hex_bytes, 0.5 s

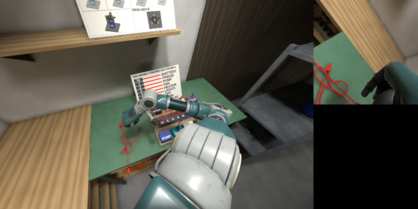R -144 532 307, -13 97 21, -89 -2 -46, 7, tips 15 31 125, 16 63 125, 7 44 74, -10 40 66, -21 39 59. Base. Head -54 49. Camera 1521, 0 76 65, 100 0 0

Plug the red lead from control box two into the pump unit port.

A4EB73B9F843809797ED9800800800800800800800800800800800800800800800800800800800800
